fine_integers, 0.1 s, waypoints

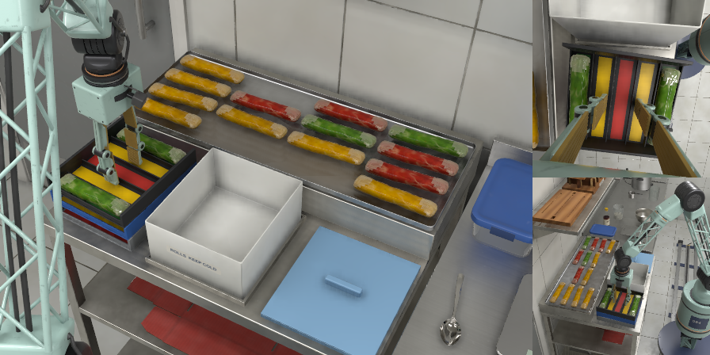R 298 -544 109, -1 1 -100, 8 100 1, 66. Base. Camera -560 349 1209, 35 -63 -69, -88 -48 0
29835,-54377,10949,-1191,-31340,-96,6552,0,0,0

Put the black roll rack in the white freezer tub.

29835,-54377,10549,-1045,-31391,32,6552,35,-4,0
